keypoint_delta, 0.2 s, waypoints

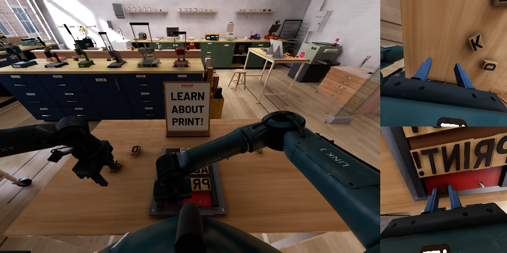R -52 494 173, 0 100 0, 100 0 9, 24. L -294 424 237, 0 100 0, -2 0 100, 55. Base. Head 0 40. Camera 532, 0 64 77, 100 0 0

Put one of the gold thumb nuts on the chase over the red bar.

R501503500509500520491500480 L500500500 B500500500
